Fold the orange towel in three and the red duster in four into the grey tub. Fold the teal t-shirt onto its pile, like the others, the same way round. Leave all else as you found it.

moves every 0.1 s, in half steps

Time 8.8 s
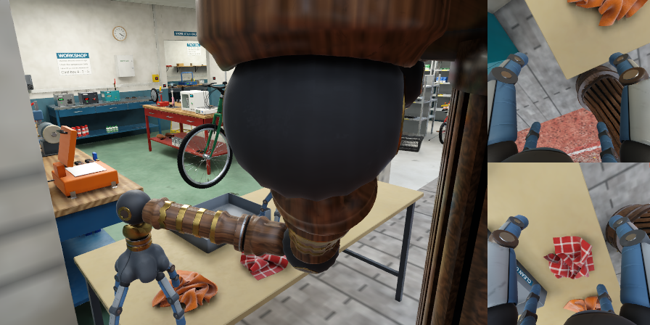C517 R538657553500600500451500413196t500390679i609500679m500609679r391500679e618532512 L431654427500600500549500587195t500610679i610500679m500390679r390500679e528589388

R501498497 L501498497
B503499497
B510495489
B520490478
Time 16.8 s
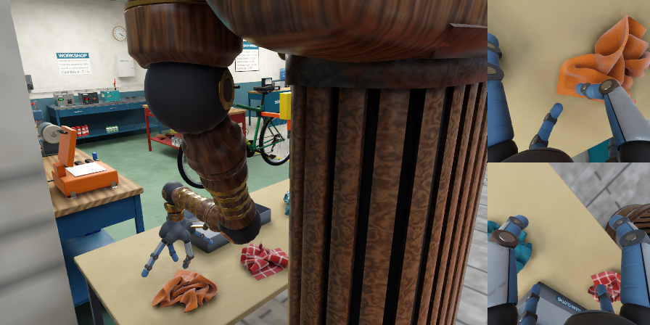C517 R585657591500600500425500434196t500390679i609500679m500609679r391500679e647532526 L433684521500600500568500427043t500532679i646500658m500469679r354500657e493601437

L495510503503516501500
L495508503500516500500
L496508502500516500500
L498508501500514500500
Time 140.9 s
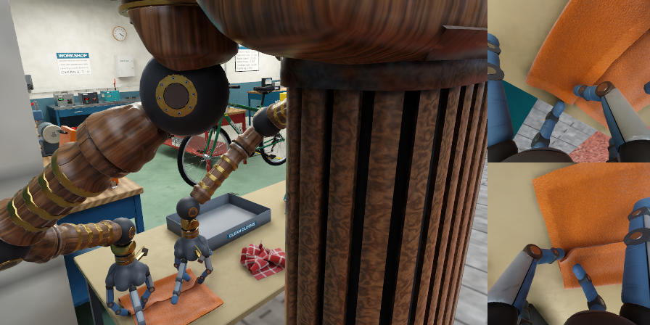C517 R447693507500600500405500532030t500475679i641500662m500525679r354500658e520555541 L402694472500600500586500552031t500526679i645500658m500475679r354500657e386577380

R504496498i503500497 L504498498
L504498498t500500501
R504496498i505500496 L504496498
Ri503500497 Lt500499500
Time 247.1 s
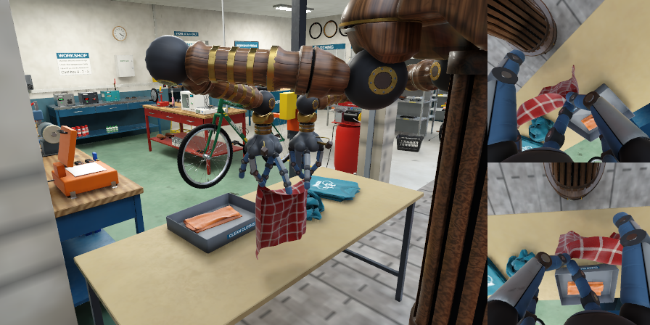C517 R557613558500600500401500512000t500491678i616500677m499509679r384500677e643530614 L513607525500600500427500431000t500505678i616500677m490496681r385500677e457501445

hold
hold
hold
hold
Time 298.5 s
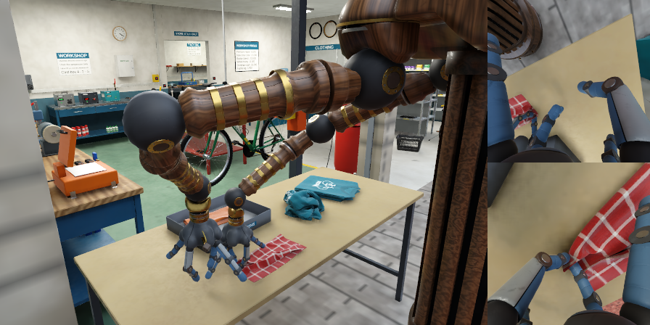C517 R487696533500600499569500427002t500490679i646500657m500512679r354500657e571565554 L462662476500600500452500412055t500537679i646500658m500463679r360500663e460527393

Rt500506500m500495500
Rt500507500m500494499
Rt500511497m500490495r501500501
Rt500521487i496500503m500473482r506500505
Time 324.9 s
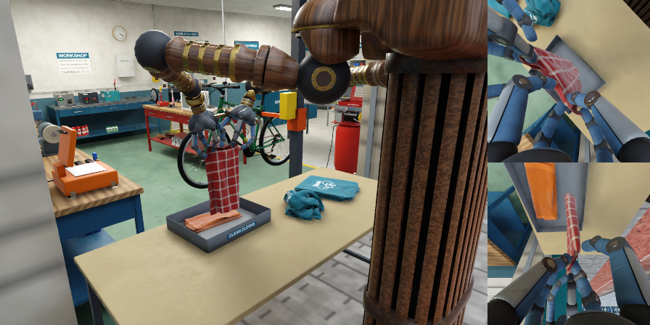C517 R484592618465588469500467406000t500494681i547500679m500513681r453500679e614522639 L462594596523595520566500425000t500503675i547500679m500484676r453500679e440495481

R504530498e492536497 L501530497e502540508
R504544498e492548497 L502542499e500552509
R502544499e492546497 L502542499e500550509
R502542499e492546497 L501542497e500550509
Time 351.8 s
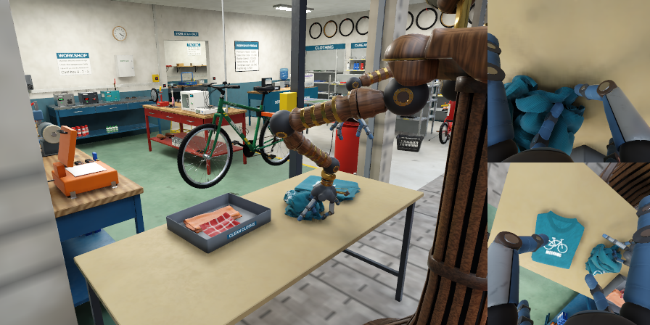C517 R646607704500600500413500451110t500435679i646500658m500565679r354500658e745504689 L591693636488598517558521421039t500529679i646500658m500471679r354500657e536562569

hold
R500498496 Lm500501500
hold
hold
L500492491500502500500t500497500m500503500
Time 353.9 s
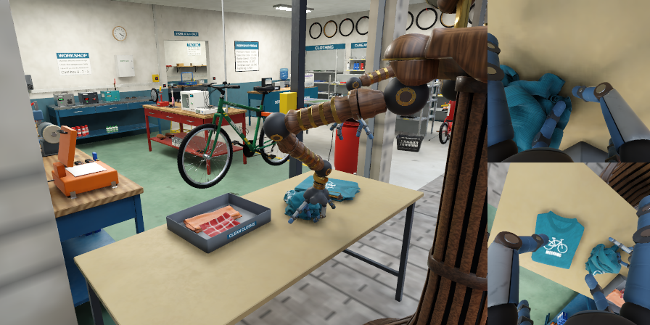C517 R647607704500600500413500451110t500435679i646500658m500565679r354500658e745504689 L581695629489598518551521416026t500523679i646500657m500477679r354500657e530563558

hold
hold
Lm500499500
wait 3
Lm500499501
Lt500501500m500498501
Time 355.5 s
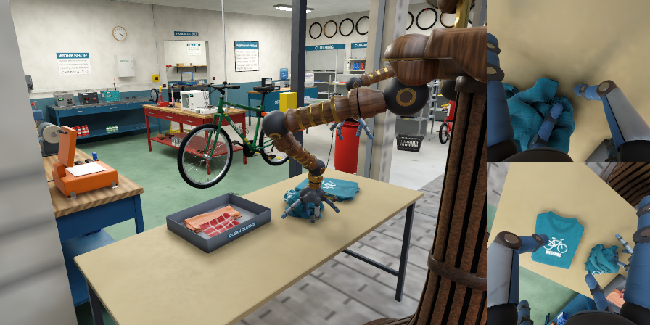C517 R646607704500600500413500451110t500435679i646500658m500565679r354500658e745504689 L579695631497599516516517403040t500528679i646500657m500469679r354500657e528561556

L496498500497522499500m500501501
L496498500497516499500e500506496
L497498499499510498500m500501500
Lm501501500
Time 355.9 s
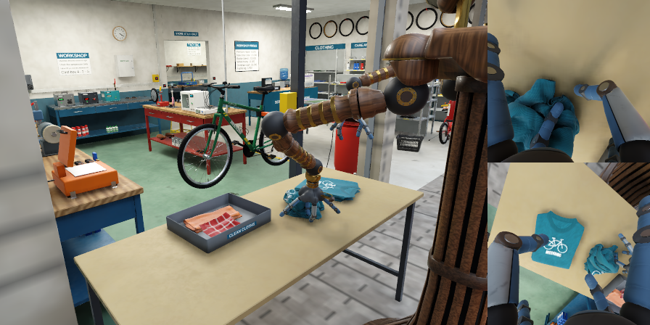C517 R647607704500600500413500451110t500435679i646500658m500565679r354500658e745504689 L578694631499599515506515401038t500528679i646500657m500470679r354500657e528561555

hold
Lm501501500
hold
Lm500501499
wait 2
Lm500499500
L501500497
L501502497
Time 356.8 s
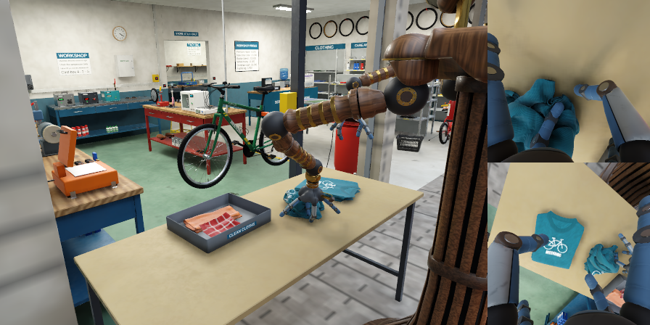C517 R647607704500600500413500451110t500435679i646500658m500565679r354500658e745504689 L579695631499599515506515401036t500528679i646500657m500472678r354500657e528561555

Lm500499501
L499500498
L499500498
L501502497
L501502497
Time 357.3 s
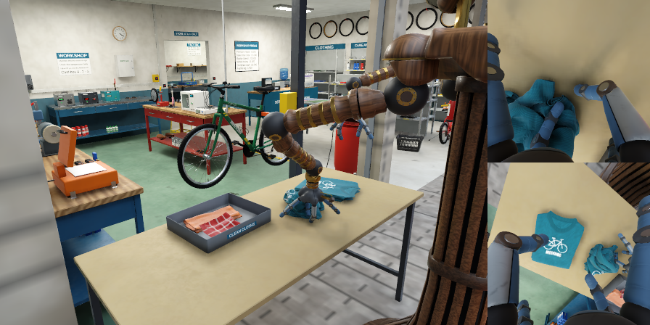C517 R647607704500600500413500451110t500435679i646500658m500565679r354500658e745504689 L579695631499599515506515401036t500528679i646500657m500472679r354500657e528562555

hold
L499500498
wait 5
Lt500501500
L501500497500502500500m500499500
L499500498500508500500
L497500499498514501500
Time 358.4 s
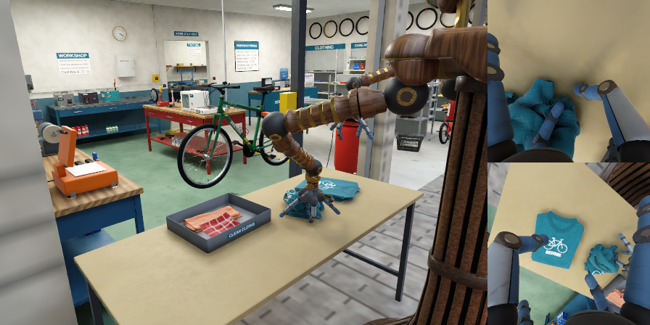C517 R647607704500600500413500451110t500435679i646500658m500565679r354500658e745504689 L578695631500599515503515401036t500528679i646500657m500472679r354500657e528562555

L493500499498520501500e502500504
L491498500498526501500m500498501e498510492
L493498499498528501500e500506496
L493500499498528501500
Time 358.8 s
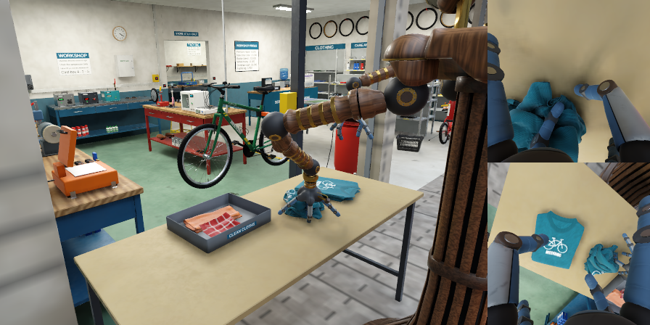C517 R646607704500600500413500451110t500435679i646500658m500565679r354500658e745504689 L577695632502599514485514402037t500529679i646500657m500472679r354500657e528562555

L493500499498526501500
L494500501498524501500e503500505
L496498500498520501500e500510496
L495500498500514500500e500516491
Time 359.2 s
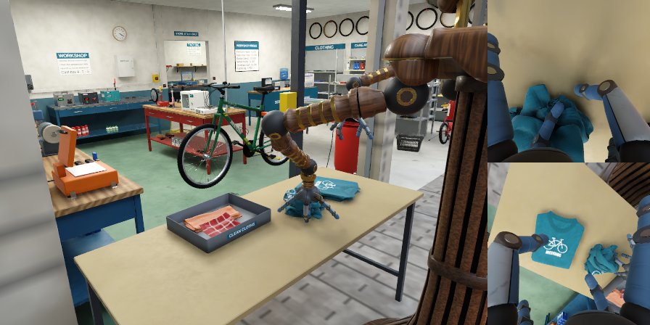C517 R647607704500600500413500451110t500435679i646500658m500565679r354500658e745504689 L576695632504599512467512406037t500529679i646500657m500472679r354500657e528561555

L496500497500506500500
hold
hold
hold
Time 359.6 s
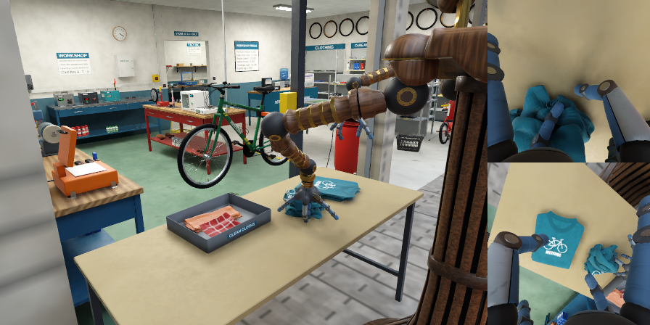C517 R647607704500600500413500451110t500435679i646500658m500565679r354500658e745504689 L575695632504599512464512407037t500529679i646500657m500472679r354500657e527562554

hold
hold
L502498499t500495500m500505500
hold
L503500501t500495500m500505500
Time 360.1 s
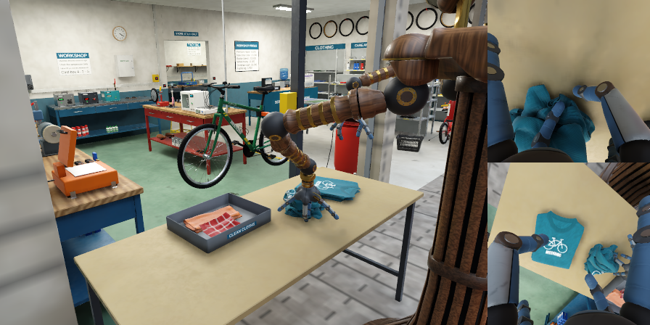C517 R646607704500600500413500451110t500435679i646500658m500565679r354500658e745504689 L575695633504599512465512407029t500524679i646500657m500475679r354500657e527562554

Lt500495500m500505500
L500498500t500495500m500505500
L501498502t500495500m500505500
Lt500495500m500505500
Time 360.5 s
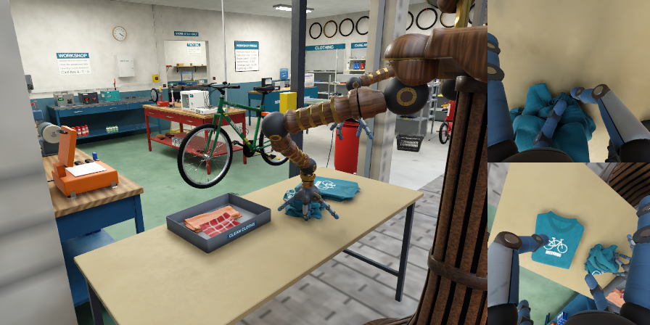C517 R647607704500600500413500451110t500435679i646500658m500565679r354500658e745504689 L576695633504599512464512407018t500519679i646500657m500481679r354500657e528562555

L502500499t500495500m500505500
L502498499t500495500m500505500
L503498501t500495500m500506500
L501500502t500495500m500506500
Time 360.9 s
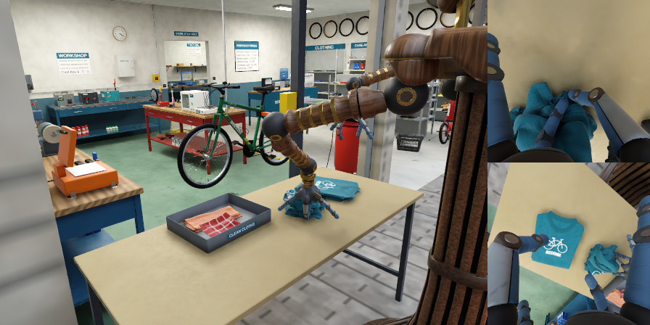C517 R647607704500600500413500451110t500435679i646500658m500565679r354500658e745504689 L576695634504599512464512407006t500512679i646500657m500487679r354500657e528562555

L501500502t500495500m500506500
Lt500495500m500506500
L502500499t500495500m500507501
Lt500494500m500507500
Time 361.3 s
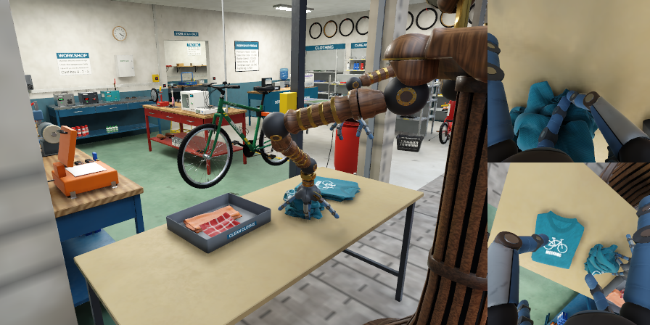C517 R647607704500600500413500451110t500435679i646500658m500565679r354500658e745504689 L576695635504599512464512407000t500508680i646500657m500493681r354500657e528562556

L499502498t500493500m500507499
Lt500485491i496500504m500523488r504500503
Lt500473480i493500506m500540473r507500506
Lt500466473i493500506m500550461r508500506
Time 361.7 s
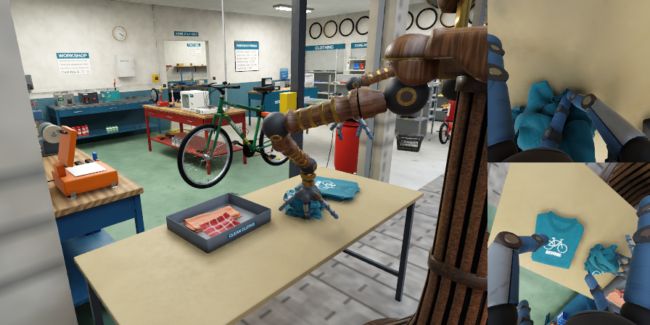C517 R647607704500600500413500451110t500435679i646500658m500565679r354500658e745504689 L576695635504599512464512407000t500508681i642500661m500495682r359500661e529562556

Li492500506r508500506
L501498497i492500506r508500506
L500492496i492500506r508500505
L500484491i492500505r508500505
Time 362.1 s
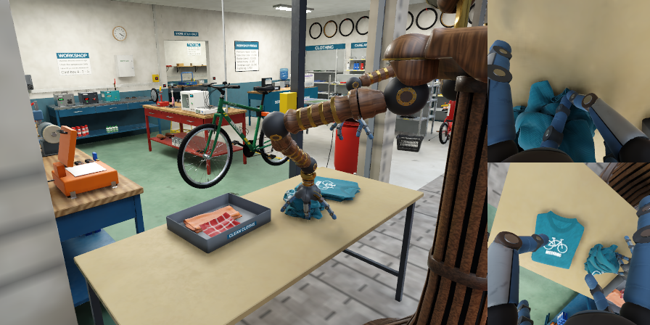C517 R646607704500600500413500451110t500435679i646500658m500565679r354500658e745504689 L576694635504599512464512407000t500508681i633500668m500495681r369500668e528562556

L501472488i492500505r508500505
L502458486i492500505r508500505
L503452483i492500505r508500504e488468493
L501456484i493500504r509500504e488466495
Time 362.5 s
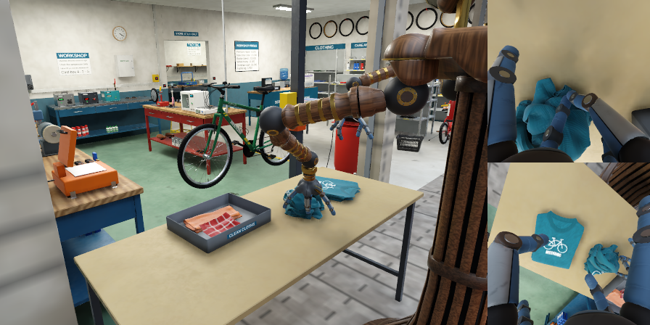C517 R647607704500600500413500451110t500435679i646500658m500565679r354500658e745504689 L577685632504599512465512407000t500508681i623500674m500495681r378500674e525556553

L501466488r508500504
L502474490r505500503
L503484492i498500501
Lt500498498i508500495m500499497r488500494
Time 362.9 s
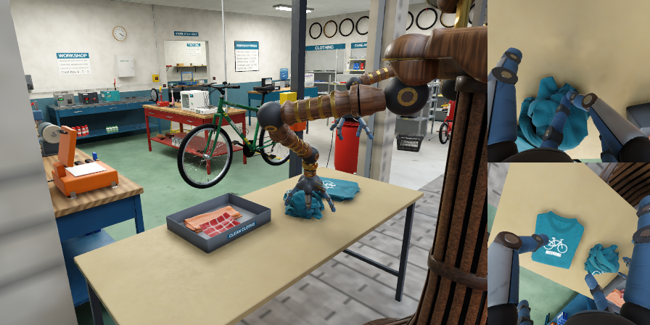C517 R647607704500600500413500451110t500435679i646500658m500565679r354500658e745504689 L577680630504599512464512407000t500508681i620500676m500495681r384500677e524552552

Lt500499498i516500490m500498497r480500489
Lt500499498i519500487m500498497r478500487
Lt500495496i513500491m500507494r487500491
Lt500494496i494500504m500509494r503500502
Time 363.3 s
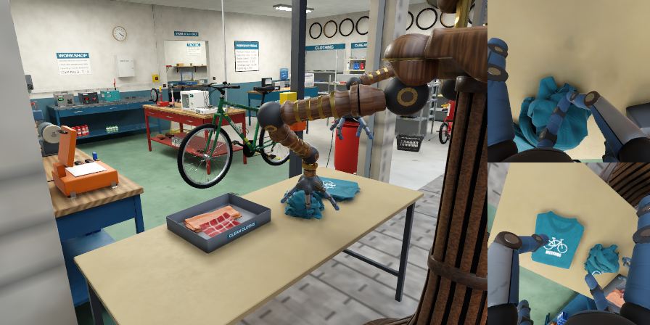C517 R647607704500600500413500451110t500435679i646500658m500565679r354500658e745504689 L577681630504599512464512407000t500507679i638500664m500492680r362500664e524552552

Lt500497498i492500505m500506496r504500503
L504498498t500502500i495500504m500501498r502500501
L510498497498500501500t500516502i506500495m500486501r494500495
L518498496t500529501i513500491m500468503r489500491
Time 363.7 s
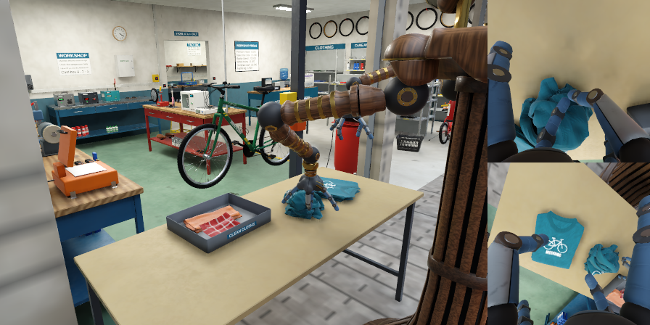C517 R646607704500600500413500451110t500435679i646500658m500565679r354500658e745504689 L578680630504599511464511407010t500516680i634500667m500486679r363500665e524552553

L525498497496502502500t500528500i514500490m500469500r489500491
L528498498496502500500t500519499
L527498500496500500500
L523500502496500502500
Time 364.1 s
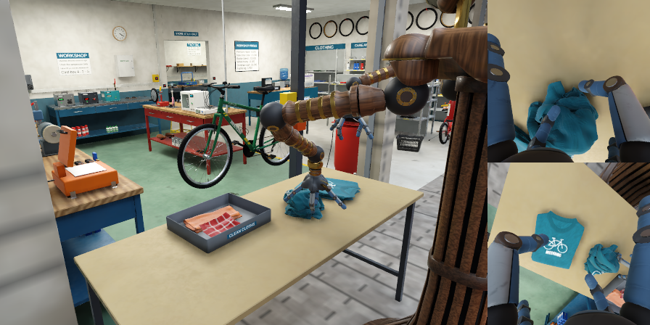C517 R647607704500600500413500451110t500435679i646500658m500565679r354500658e745504689 L584680631503600507464508407061t500540679i645500658m500460679r354500658e526553557

L521498503496502502500m500499500
L519498506496502502500
L518500509496500502500t500499500m500501500e517498530
L517504512496500502500
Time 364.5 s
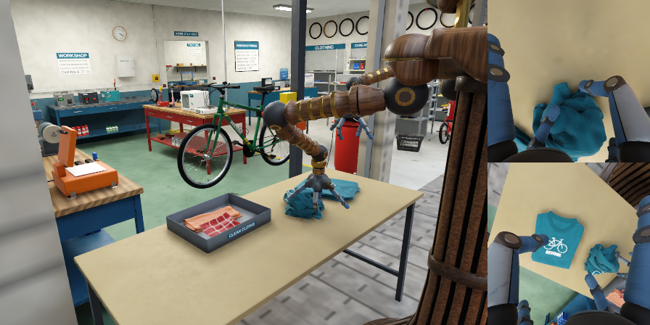C517 R646607704500600500413500451110t500435679i646500658m500565679r354500658e745504689 L588681632502600504463505407061t500540679i645500658m500460679r354500657e529553562

L518508514496500502500
L517514512496500500500
L514518511496500500500
L512518510496500502500
